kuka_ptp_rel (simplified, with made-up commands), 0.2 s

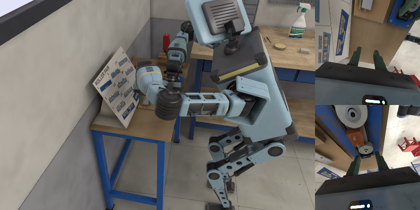R joints 130 28 -110 117 -88 41 -5, 422 18 38, -1 53 -85, -100 -2 0, 44. L joints 132 33 -96 97 -81 89 -26, 528 143 111, 0 0 -100, -100 0 0, 37. Torso joints 339. Base. Camera 243 1217 951, 16 -78 -61, -98 -21 1

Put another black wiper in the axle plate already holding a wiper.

R: PTP_REL {A1 0.88, A2 1.68, A3 0.98, A4 0.65, A5 2.07, A6 1.23, A7 -1.68}
L: PTP_REL {A1 0.00, A2 -0.06, A3 -0.01, A4 -0.06, A5 0.00, A6 0.01, A7 0.00}
